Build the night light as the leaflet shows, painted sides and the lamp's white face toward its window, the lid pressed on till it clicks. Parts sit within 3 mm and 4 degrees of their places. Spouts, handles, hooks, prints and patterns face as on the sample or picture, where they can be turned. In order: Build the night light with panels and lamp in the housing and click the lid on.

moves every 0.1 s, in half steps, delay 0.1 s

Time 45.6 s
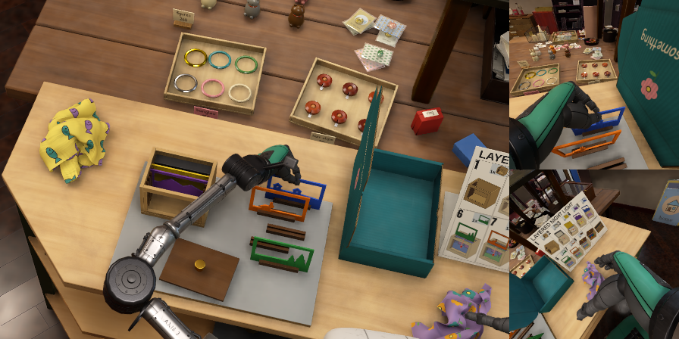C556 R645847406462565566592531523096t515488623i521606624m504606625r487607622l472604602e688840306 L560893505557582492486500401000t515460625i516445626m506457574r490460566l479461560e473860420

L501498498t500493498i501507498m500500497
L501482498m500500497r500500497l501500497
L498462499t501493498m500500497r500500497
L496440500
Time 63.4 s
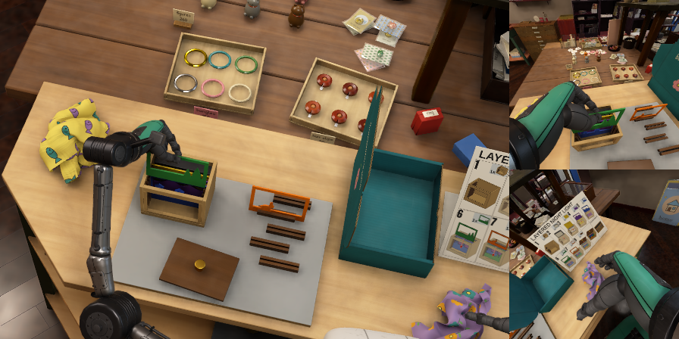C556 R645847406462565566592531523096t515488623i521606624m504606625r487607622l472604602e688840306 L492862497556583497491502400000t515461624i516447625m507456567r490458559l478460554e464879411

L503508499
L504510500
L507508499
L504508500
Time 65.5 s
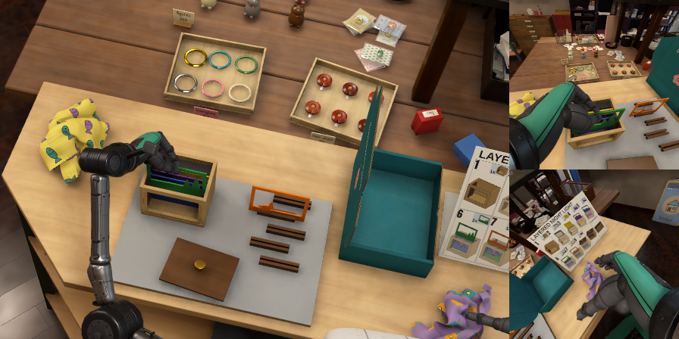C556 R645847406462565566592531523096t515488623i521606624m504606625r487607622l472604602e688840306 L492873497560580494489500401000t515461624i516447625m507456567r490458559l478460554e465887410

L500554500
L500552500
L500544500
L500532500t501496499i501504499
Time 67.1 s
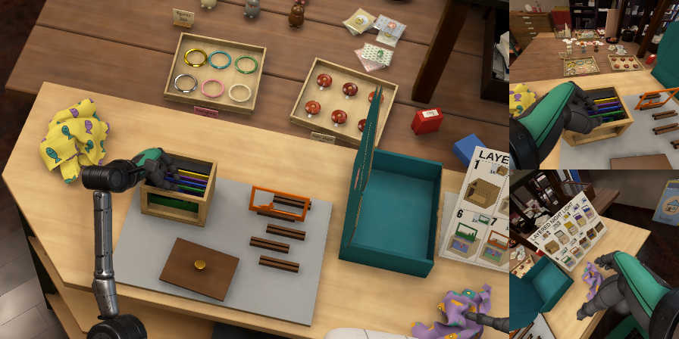C556 R645847406462565566592531523096t515488623i521606624m504606625r487607622l472604602e688840306 L492887497560580494489501401003t515467625i515440625m507458572r490461563l479461557e466898408

L517446501499502497500t500504500i500497500m500499502r500500502
L540446504500504496500l500500501
L570468510499504493500r500499501e495466507
L596488515498504490500r500499501
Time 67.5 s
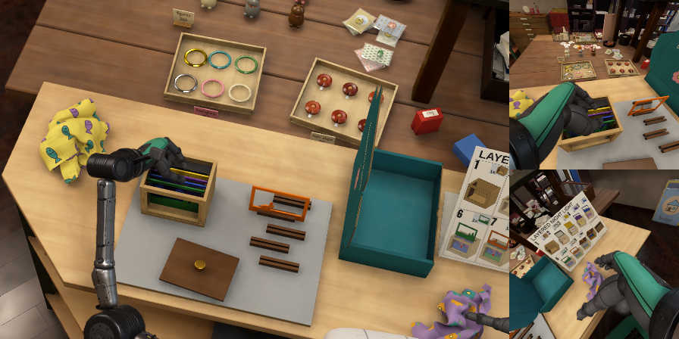C556 R645847406462565566592531523096t515488623i521606624m504606625r487607622l472604602e688839306 L500877498562578492487500401009t515470625i515436626m507457574r490460565l478461559e465890410

L608500516498504490500
L612502518498504488500
L612506518499506487500
L610514517499506487500
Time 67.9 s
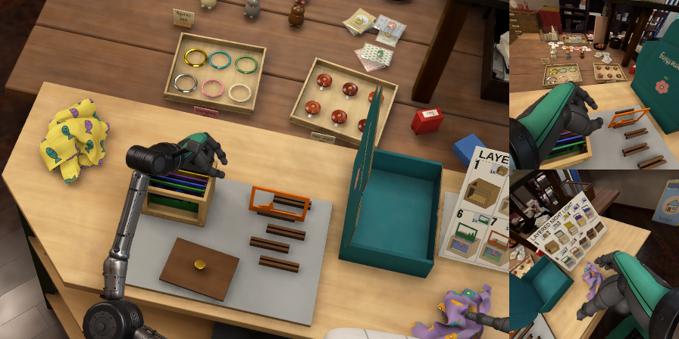C556 R645847406462565566592531523096t515488623i521606624m504606625r487607622l472604602e688839306 L520877501567574488484499401009t515470624i515436626m507457574r490460566l478461559e465886411

L607522515500504489500
L600526515500504489500
L578524512
L551518509501502494500
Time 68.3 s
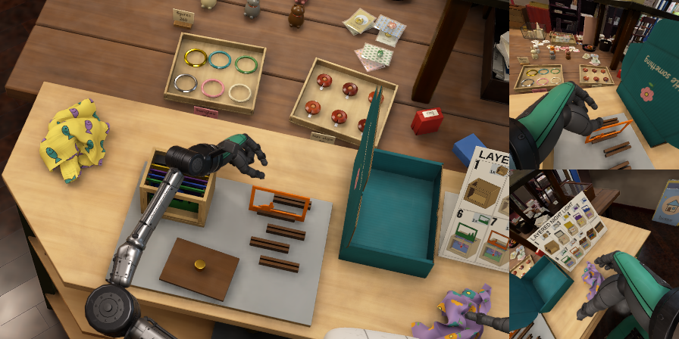C556 R645847406462565566592531523096t515488623i521606624m504606625r487607622l472604602e688839306 L542881503571568485480499402009t515470624i515436626m507457574r490460566l478461559e466874413

L526510505
L510504502
hold
L502500501
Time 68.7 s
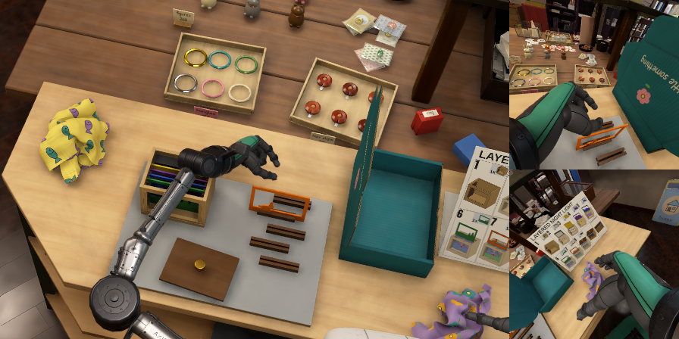C556 R645847406462565566592531523096t515488623i521606624m504606625r487607622l472604602e688839306 L547883504573567484479500402009t515470624i515436626m507457574r490460566l478461559e467867414

hold
hold
hold
L504510480500496511500
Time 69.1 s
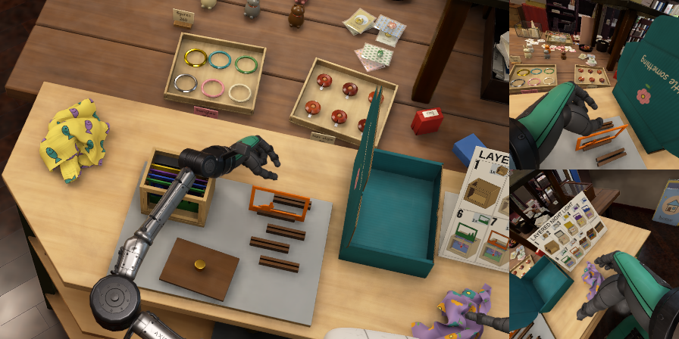C556 R645847406462565566592531523096t515488623i521606624m504606625r487607622l472604602e688839306 L547883504573567484479500402009t515470624i515436626m507457574r490460566l478461559e467867414

L509520463502494520500
L515526461504492526500
L515532470503492523500
L515534480503494519500
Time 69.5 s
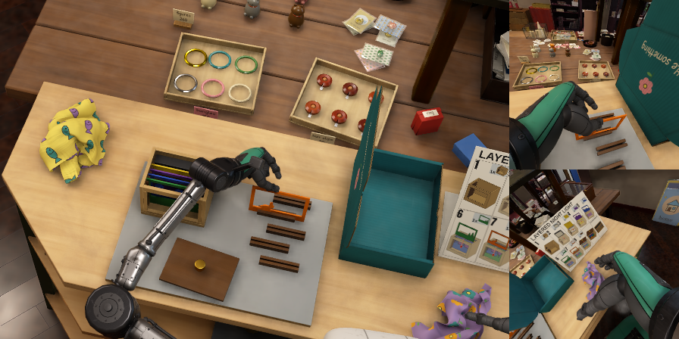C556 R645847406462565566592531523096t515488623i521606624m504606625r487607622l472604602e688840306 L549888498563577489484499401009t515470624i515436626m507457574r490460566l478461559e466874413

L513532490503496514500
L506520496
hold
hold
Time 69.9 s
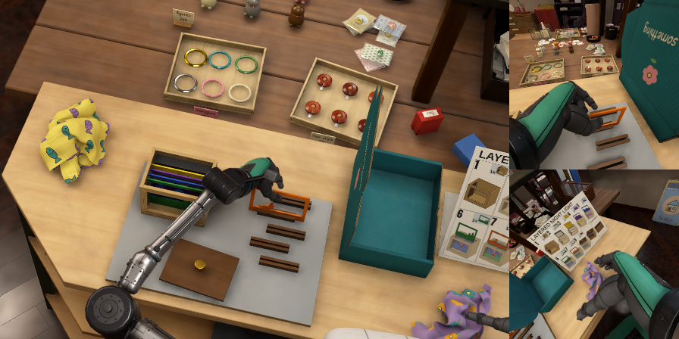C556 R645847406462565566592531523096t515488623i521606624m504606625r487607622l472604602e688839306 L550894496557582492487499401009t515470624i515436626m507457574r490460566l478461559e466876413

Lt500497500i500504500
Lt500495500i500506500
Lt500495500
Lt500495500i501506500
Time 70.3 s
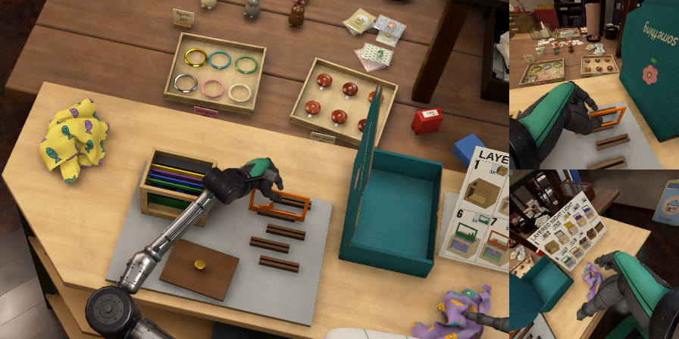C556 R645847406462565566592531523096t515488623i521606624m504606625r487607622l472604602e688839306 L550894496557582492486499401004t515467625i515440626m507457574r490460566l478461559e466877413

Lt500495500i501506500
Lt500495500i501506500
Lt500495500i501506500
Lt499495500
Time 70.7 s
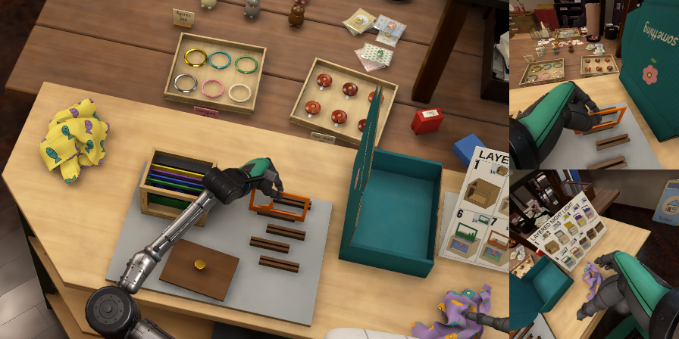C556 R645847406462565566592531523096t515488623i521606624m504606625r487607622l472604602e688839306 L550894496557582492486499401000t515462625i516446626m507457574r490460566l478461559e466877413

Lt500497498i501505498
Lt501493497i501507497m500500497r500500498l501499498
L500496500i501506498r500500497
L500480500t500492498i500503499m500500497l501499497
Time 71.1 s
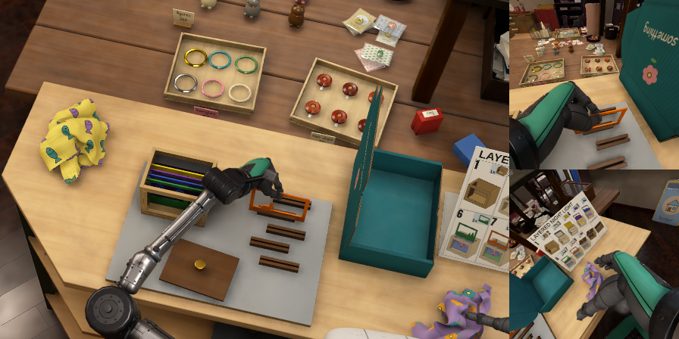C556 R645847406462565566592531523096t515488623i521606624m504606625r487607622l472604602e688840306 L550893496557582491486499401000t515463625i517450625m507457572r490460564l479461558e466876413

L500460500m500500497r500500497
L496438500e504454502
L491422501t501492498m500500497r500500497l500500498e504450500
L483408504e509440499
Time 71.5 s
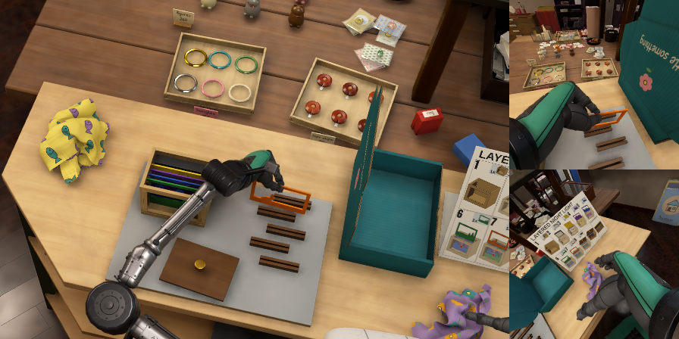C556 R645847406462565566592531523096t515488623i521606624m504606625r487607622l472604602e688840306 L550884496557582492486499401000t515463625i517449625m507457569r490460562l479460556e466870413

L479396504m500500498r500499498l500499498e512436498
L469394502
L454406500499500502500
L427438497
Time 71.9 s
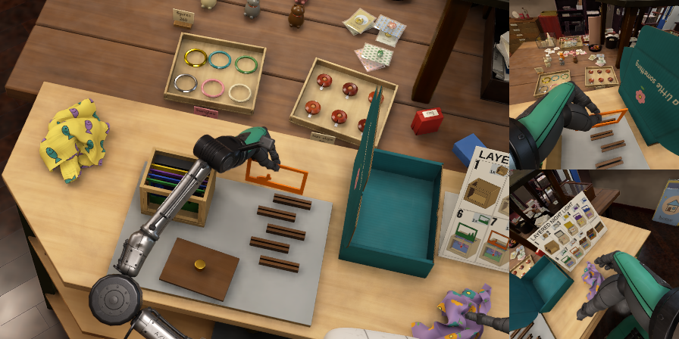C556 R645847406462565566592531523096t515488623i521606624m504606625r487607622l472604602e688840306 L544864497557582491486499401000t515463625i517449625m507457567r490459560l479459554e468858413

L403472493501500503500
L390498492501500503500
L387508491500500504500
L388510491
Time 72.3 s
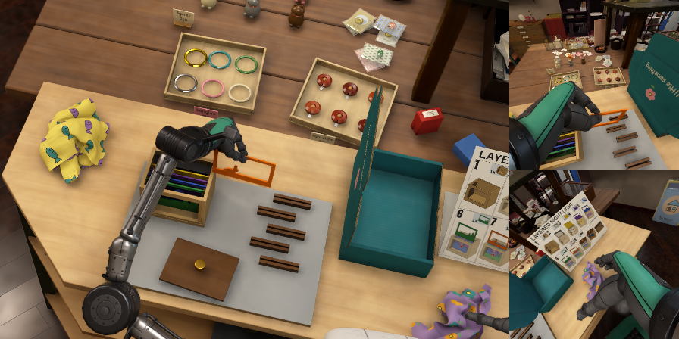C556 R645847406462565566592531523096t515488623i521606624m504606625r487607622l472604602e688840306 L524858496556583492487500401000t515463625i517449625m507457567r490459560l479459554e466864411

L391510490500500504500
L392510488499500506500
L398510489
L423508493
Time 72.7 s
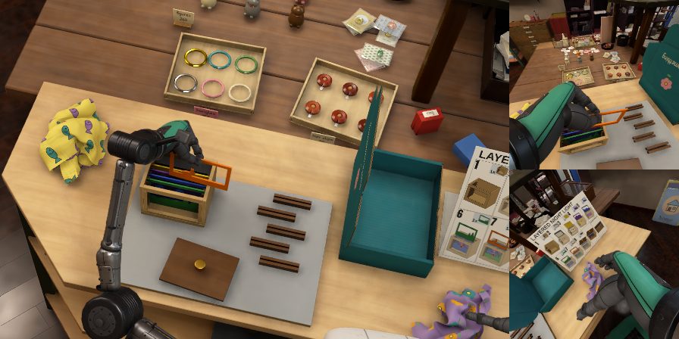C556 R645847406462565566592531523096t515488623i521606624m504606625r487607622l472604602e688840306 L501860494553584493487500401000t515463625i517449625m507457567r490459559l479459554e465877413

L450506496500502504500t502492497i500502499m500499499
L472504499
L487500499499500502500
hold
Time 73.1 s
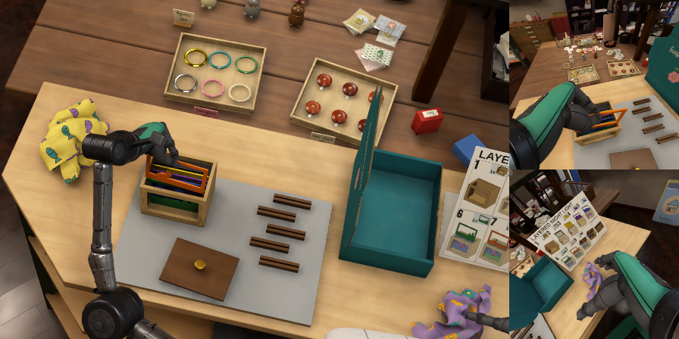C556 R645847406462565566592531523096t515488623i521606624m504606625r487607622l472604602e688840306 L492861494552585493486500401000t515463625i517449625m507456566r490459559l479459554e465878413

L498500499
hold
L500500500
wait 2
L500502500500498500500
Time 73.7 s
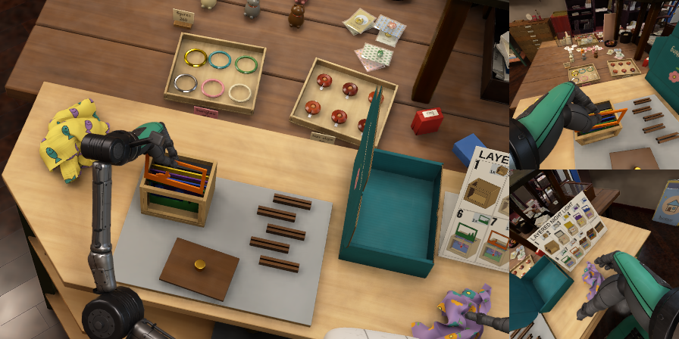C556 R645847406462565566592531523096t515488623i521606624m504606625r487607622l472604602e688840306 L491861494552585492487499401000t515463624i517449625m507456566r490459559l479459554e465878413

L499506502500496500500
L498510504500494500500
L499510502
L500510500498498499500
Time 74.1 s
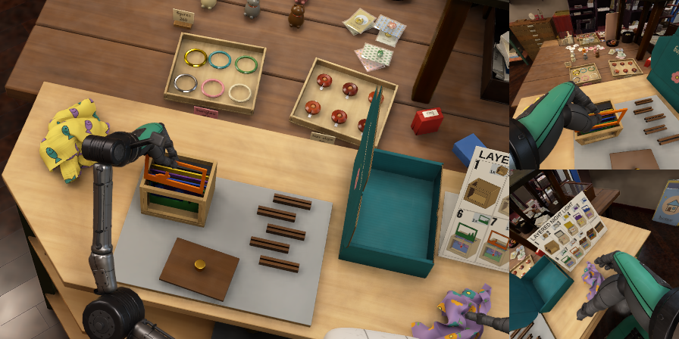C556 R645847406462565566592531523096t515488623i521606624m504606625r487607622l472604602e688840306 L491862494552585494489499401000t515463624i517449625m507456566r490459559l479459554e466880413

L503508499
L507508499
L507508499
L503508499
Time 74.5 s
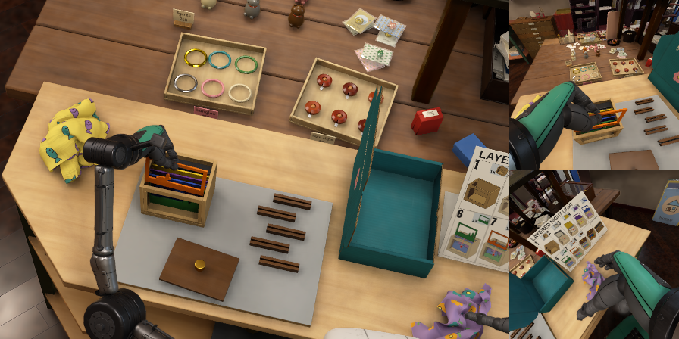C556 R645847406462565566592531523096t515488623i521606624m504606625r487607622l472604602e688840306 L492864494553585494490499401000t515463624i517449625m507456566r490459560l479459554e466883414

L497508501
L494508499500500496500
L493510501499500493500
L493510501498500495500
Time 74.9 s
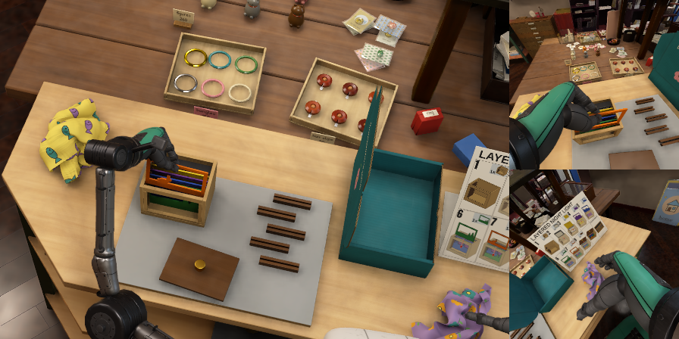C556 R645847406462565566592531523096t515488623i521606624m504606625r487607622l472604602e688840306 L492866494553584494490499401000t515463624i517449625m507456566r490459559l479459554e467884414

L495510502499500497500
L496510500499500497500
L498512499499500497500
L498512499499500497500
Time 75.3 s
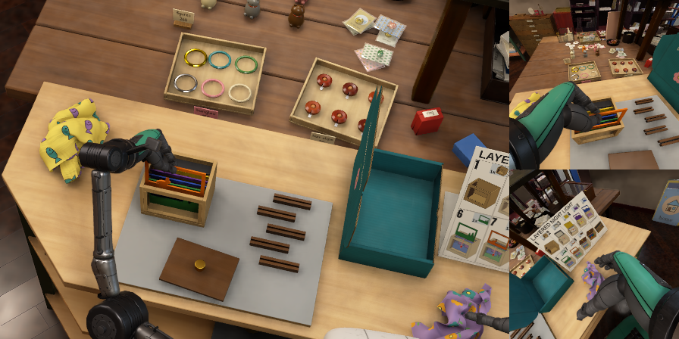C556 R645847406462565566592531523096t515488623i521606624m504606625r487607622l472604602e688840306 L490868494556582493490498401000t515463624i517449625m507456566r490459559l479459554e467886414

L498508499
hold
hold
hold
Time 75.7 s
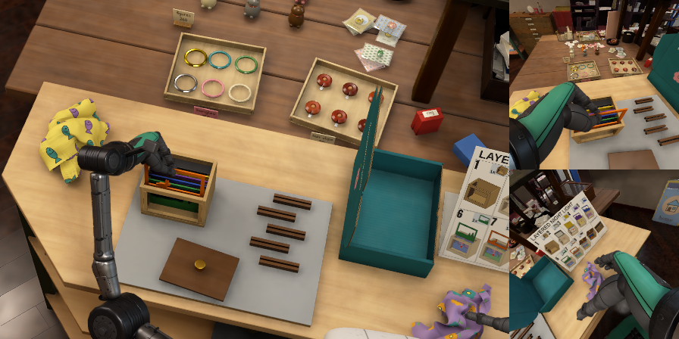C556 R645847406462565566592531523096t515488623i521606624m504606625r487607622l472604602e688840306 L490869494557582492490498401000t515463624i517449625m507456566r490459559l479459554e467888414

hold
L500518500
L500538500
L500556500
L500562500e511552489
